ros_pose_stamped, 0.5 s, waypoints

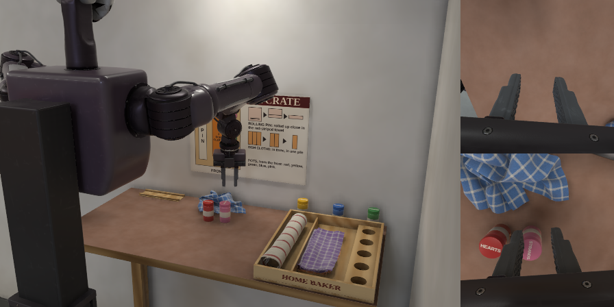R 592 -134 131, 10 4 -99, 39 -92 0, 30. L 409 221 183, -1 0 -100, 98 -21 -1, 36. Base. Camera -761 -744 672, 88 39 -28, 41 -91 0
right_pose: {position: {x: 0.5916, y: -0.1335, z: 0.1305}, orientation: {x: -0.978, y: -0.200, z: -0.055, w: 0.011}}
right_gripper: {position: 0.0301}
left_pose: {position: {x: 0.4094, y: 0.2209, z: 0.1826}, orientation: {x: -0.777, y: -0.629, z: 0.002, w: 0.002}}
left_gripper: {position: 0.0361}
base: {forward: 0.0000, left: 0.0000, turn_left: 0.000}

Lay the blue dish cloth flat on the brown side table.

right_pose: {position: {x: 0.6341, y: -0.1485, z: 0.0520}, orientation: {x: -0.984, y: -0.162, z: -0.068, w: 0.010}}
left_pose: {position: {x: 0.4095, y: 0.2210, z: 0.1825}, orientation: {x: -0.777, y: -0.629, z: 0.002, w: 0.002}}
base: {forward: 0.0001, left: -0.0001, turn_left: 0.000}
